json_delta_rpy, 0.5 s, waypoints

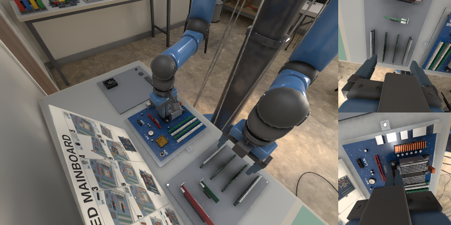R 438 -43 55, 0 0 -100, -100 0 0, 7. L 399 262 126, 0 0 -100, 0 -100 0, 94. Base. Camera 675 271 556, -40 -47 -78, -78 62 3

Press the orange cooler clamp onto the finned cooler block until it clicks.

{"right": {"position": {"x": -0.1, "y": -0.1, "z": -1.0}, "rotation": {"roll": 0.2, "pitch": -0.3, "yaw": 0.0}, "grip": 0.23}, "left": {"position": {"x": 0.1, "y": 0.0, "z": -0.1}}, "base": {"forward": -0.1, "left": 0.0, "turn_left": 0.0}}
